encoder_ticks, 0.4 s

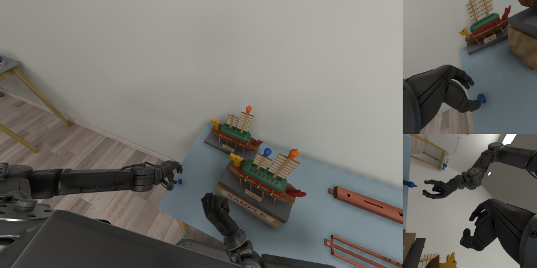R joints 22 39 -101 117 -97 -57 51, 304 17 182, 98 17 -12, -10 88 46, 10, tips 15 23 91, 15 56 92, 5 36 62, -9 34 55, -18 33 50. L joints 21 63 -71 121 2 -45 87, 371 187 66, -1 -24 -97, -100 3 0, 34, tips 13 -16 104, 20 -62 105, 5 -62 105, -8 -33 56, -18 -33 50. Torso joints 850. Base. Head 15 52. Camera 125 20 713, 59 15 -79, 25 -97 0
2294,2489,899,3379,940,1397,2629,10,15,23,91,15,56,92,5,36,62,-9,34,55,-18,33,50,2284,2762,1235,3427,2072,1535,3043,34,13,-16,104,20,-62,105,5,-62,105,-8,-33,56,-18,-33,50,850,0,0,2048,2213,2640

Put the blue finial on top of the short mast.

2294,2489,899,3379,940,1397,2629,11,15,23,91,15,56,92,5,36,62,-9,34,55,-17,33,49,2267,2730,1234,3382,2043,1552,3051,34,13,-16,104,20,-63,105,5,-62,105,-8,-33,56,-17,-33,49,850,0,0,2048,2214,2640
